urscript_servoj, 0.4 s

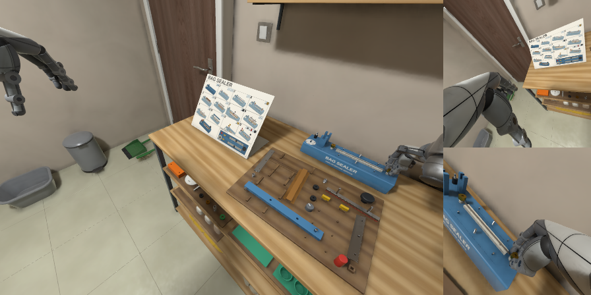R joints 50 94 -74 103 48 -42 76, 618 -606 83, 4 -2 -100, 89 -44 5, 7, tips 16 36 134, 25 62 135, 6 58 134, -11 44 67. L joints 63 112 -28 131 102 -76 48, 472 398 414, 0 0 -100, -100 0 0, 104, tips 9 10 133, 25 -112 135, 6 -113 135, -11 -113 131. Torso joints 661. Base. Camera 138 4 569, 76 5 -65, 6 -100 0
servoj([0.8647, 1.6367, -1.2961, 1.8004, 0.8339, -0.7303, 1.3284]) # right
rq_move(237) # right
set_thumb([0.016, 0.036, 0.134]) # right
set_index([0.025, 0.062, 0.135]) # right
set_middle([0.006, 0.058, 0.134]) # right
set_ring([-0.011, 0.044, 0.067]) # right
servoj([1.0976, 1.9462, -0.4864, 2.2947, 1.7734, -1.3342, 0.8435]) # left
rq_move(0) # left
set_thumb([0.009, 0.010, 0.133]) # left
set_index([0.025, -0.112, 0.135]) # left
set_middle([0.006, -0.113, 0.135]) # left
set_ring([-0.011, -0.113, 0.131]) # left
set_torso([0.661])
set_base([0.000, 0.000, 0.0000])

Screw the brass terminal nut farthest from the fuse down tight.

servoj([0.8813, 1.5738, -1.2617, 1.8194, 0.7909, -1.0322, 1.6289]) # right
rq_move(255) # right
set_thumb([0.019, 0.067, 0.120]) # right
set_index([0.022, 0.043, 0.128]) # right
set_middle([0.006, 0.044, 0.127]) # right
set_ring([-0.011, 0.045, 0.062]) # right
servoj([1.0973, 1.9468, -0.4868, 2.2946, 1.7736, -1.3334, 0.8432]) # left
set_base([0.000, 0.000, 0.0002])
